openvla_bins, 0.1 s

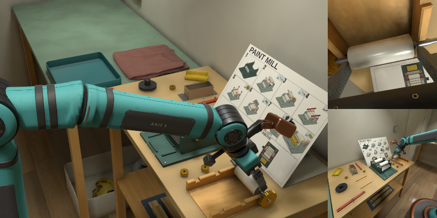R 247 185 1156, 40 64 65, -43 -50 75, 110. Camera 844, 1 -84 -55

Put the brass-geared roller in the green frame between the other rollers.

128 128 128 128 128 128 162
